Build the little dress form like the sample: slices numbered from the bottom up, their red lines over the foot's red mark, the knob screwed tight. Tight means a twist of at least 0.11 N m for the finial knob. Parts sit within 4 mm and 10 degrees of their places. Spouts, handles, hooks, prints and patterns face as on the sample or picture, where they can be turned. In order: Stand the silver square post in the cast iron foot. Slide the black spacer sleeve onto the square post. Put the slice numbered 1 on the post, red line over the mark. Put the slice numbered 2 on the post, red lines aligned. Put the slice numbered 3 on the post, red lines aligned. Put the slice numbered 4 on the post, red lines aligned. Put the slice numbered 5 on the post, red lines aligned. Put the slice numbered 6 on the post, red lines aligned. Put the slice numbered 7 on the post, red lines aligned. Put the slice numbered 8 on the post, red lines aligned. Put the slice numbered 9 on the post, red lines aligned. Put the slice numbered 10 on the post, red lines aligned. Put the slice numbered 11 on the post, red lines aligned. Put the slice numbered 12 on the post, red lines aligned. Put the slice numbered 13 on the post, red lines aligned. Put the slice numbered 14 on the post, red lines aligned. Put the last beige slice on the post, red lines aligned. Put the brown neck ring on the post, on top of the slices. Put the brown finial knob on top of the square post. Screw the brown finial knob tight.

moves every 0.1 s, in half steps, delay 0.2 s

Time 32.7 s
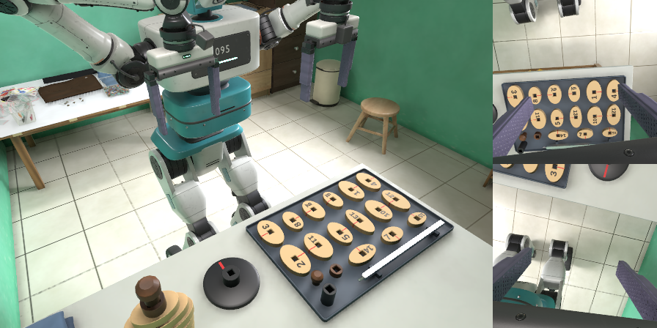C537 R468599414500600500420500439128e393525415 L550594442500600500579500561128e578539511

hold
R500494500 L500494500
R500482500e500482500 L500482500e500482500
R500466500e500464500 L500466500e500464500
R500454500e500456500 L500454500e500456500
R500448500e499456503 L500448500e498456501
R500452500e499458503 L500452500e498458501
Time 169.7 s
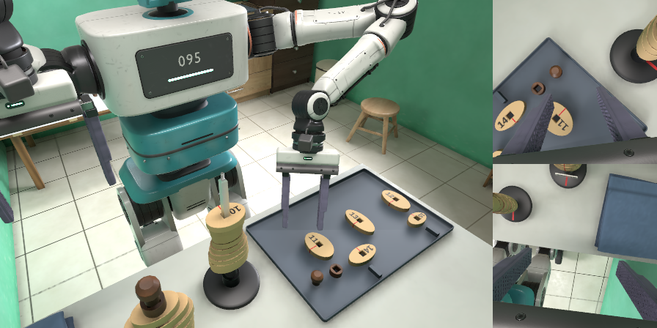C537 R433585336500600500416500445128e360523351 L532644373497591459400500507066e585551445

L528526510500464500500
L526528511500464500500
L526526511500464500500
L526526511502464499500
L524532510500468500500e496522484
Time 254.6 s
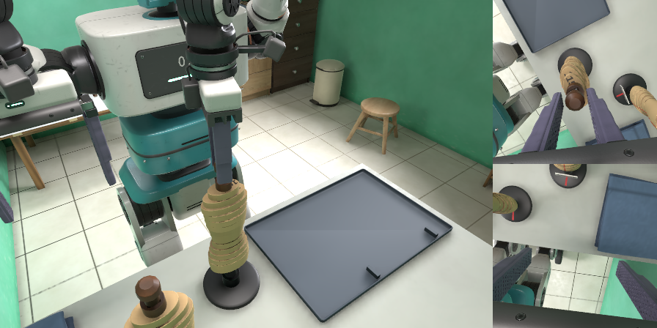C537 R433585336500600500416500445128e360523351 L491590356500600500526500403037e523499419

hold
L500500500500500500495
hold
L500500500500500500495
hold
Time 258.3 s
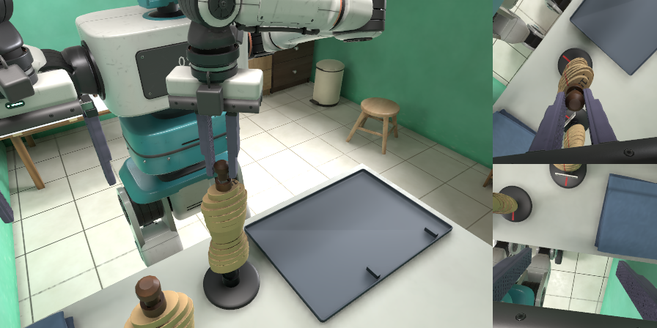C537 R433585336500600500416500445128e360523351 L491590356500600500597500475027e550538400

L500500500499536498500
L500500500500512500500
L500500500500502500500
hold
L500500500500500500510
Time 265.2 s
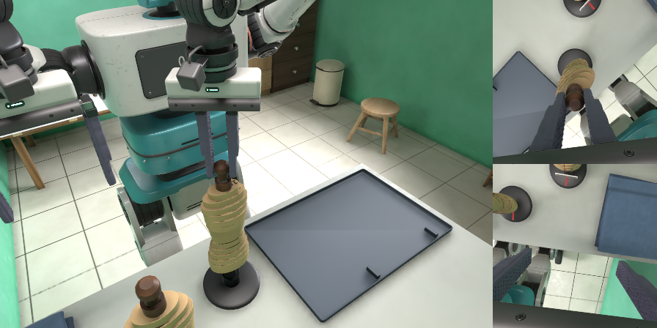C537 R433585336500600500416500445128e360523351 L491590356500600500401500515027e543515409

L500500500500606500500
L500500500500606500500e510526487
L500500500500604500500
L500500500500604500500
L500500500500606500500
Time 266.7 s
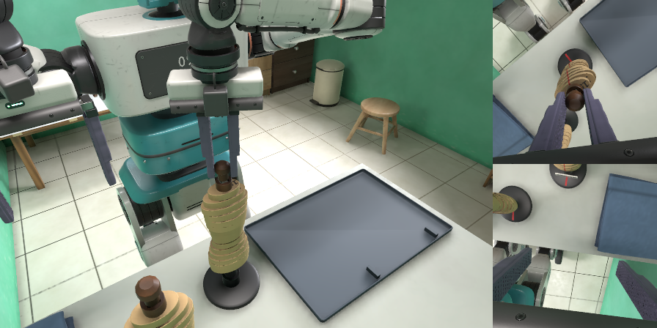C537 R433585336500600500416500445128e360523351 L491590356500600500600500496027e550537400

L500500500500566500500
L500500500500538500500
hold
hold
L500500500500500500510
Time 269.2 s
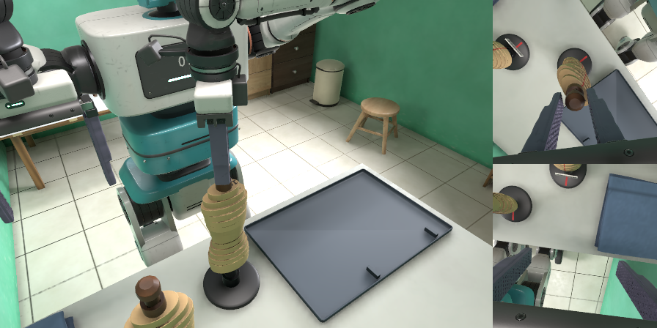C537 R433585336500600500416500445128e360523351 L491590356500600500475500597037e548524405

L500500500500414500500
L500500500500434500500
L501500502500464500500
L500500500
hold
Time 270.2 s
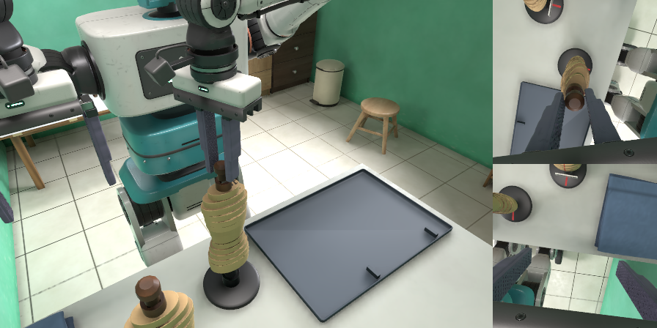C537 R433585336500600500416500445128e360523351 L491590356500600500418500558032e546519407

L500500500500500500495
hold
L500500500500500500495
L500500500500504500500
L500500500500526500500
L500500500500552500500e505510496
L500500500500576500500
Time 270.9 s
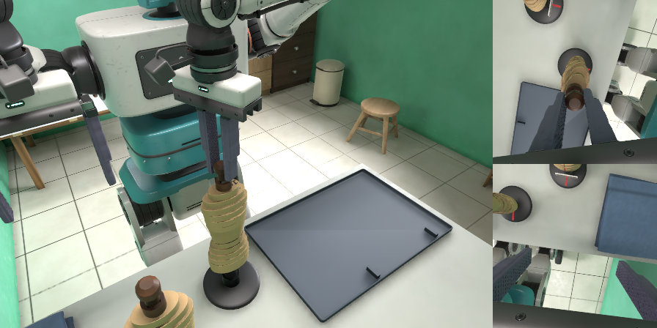C537 R433585336500600500416500445128e360523351 L491590356500600500419500558027e546519407

L500500500500592500500
L500500500500598500500
L500500500500600500500
L500500500500602500500e506522489
L499500498500602500500
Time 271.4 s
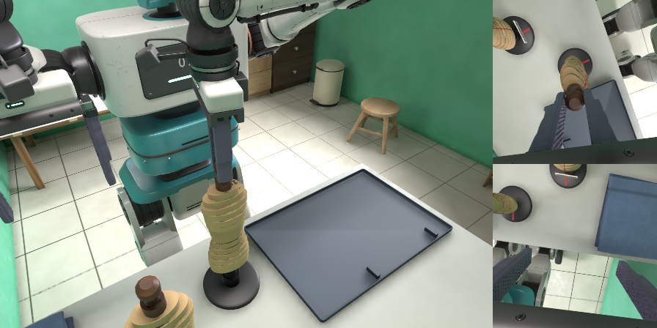C537 R433585336500600500416500445128e360523351 L491591356500600500479500598027e548525405

L500500500500600500500
L500500500500600500500
L500500500500600500500
L500500500500600500500e501518491
L500500500500600500500
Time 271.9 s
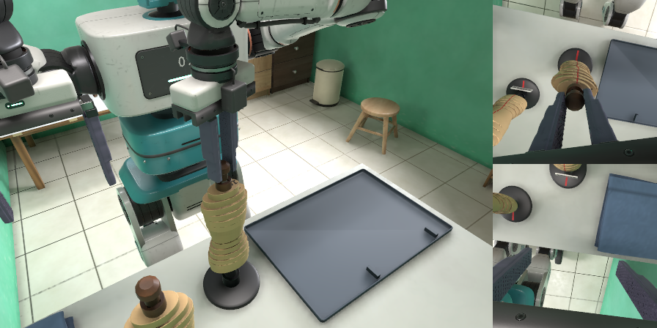C537 R433585336500600500416500445128e360523351 L491591356500600500575500566027e550534401

L500500500500598500500
L500500500500586500500
L500500500500568500500
L500500500500548500500
L500500500499536498500
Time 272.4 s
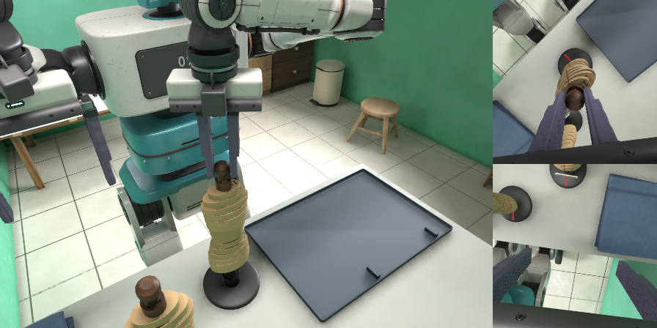C537 R433585336500600500416500445128e360523351 L491590356499600500599501485027e551539399

L500500500499530498500
L500500500500524500500
L500500500500514500500
L500500500500506500500
hold
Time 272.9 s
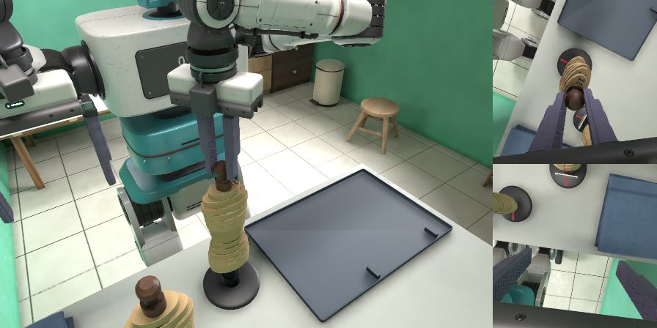C537 R433585336500600500416500445128e360523351 L491590356500600500591500459027e550540399

hold
L501502502500502500514
hold
hold
L500500500
L499490498500500500540
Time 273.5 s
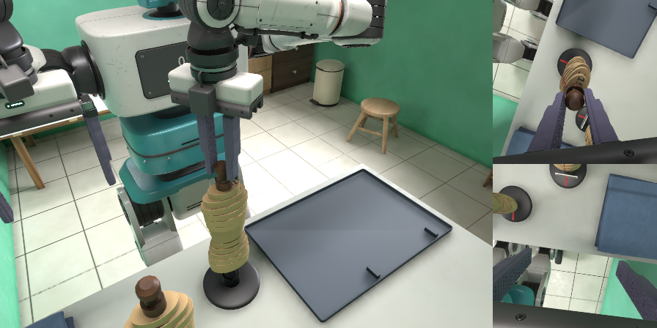C537 R433585336500600500416500445128e360523351 L491591356500600500590500456039e551540399

L499474498500500500540
L502462514500500500540e500472511
L509454542500500500540e515454531
L515458565500500500540e529452544
L517470586500500500540e540470548
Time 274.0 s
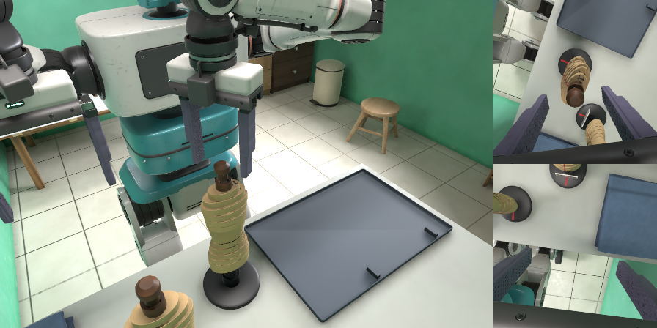C537 R433585336500600500416500445128e360523351 L491586357500600500590500456081e550537400

L515482583502500499533e539486540
L512490560e527494528
L508496534
L502500514
hold
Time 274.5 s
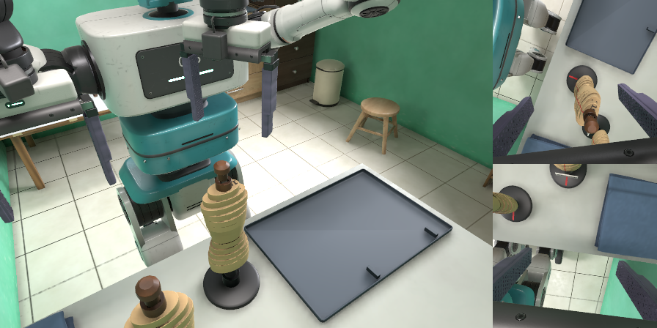C537 R433585336500600500416500445128e360523351 L495578376500600499590500456128e559529411

L500500500
hold
hold
hold
hold
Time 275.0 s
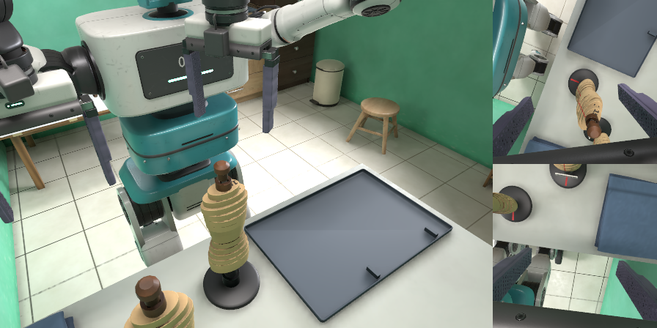C537 R433585336500600500416500445128e360523351 L495578378500600500590500456128e559529411

hold
hold
hold
hold
hold
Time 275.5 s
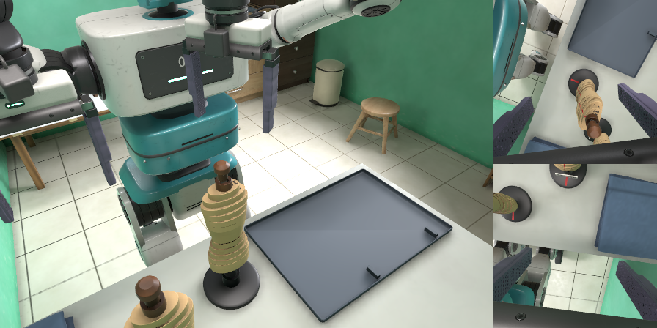C537 R433585336500600500416500445128e360523351 L495578378500600500590500456128e559529411

hold
hold
hold
hold
hold
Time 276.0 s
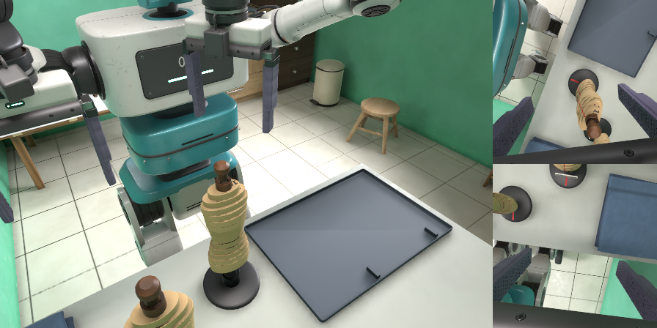C537 R433585336500600500416500445128e360523351 L495578378500600500590500456128e559529411

done
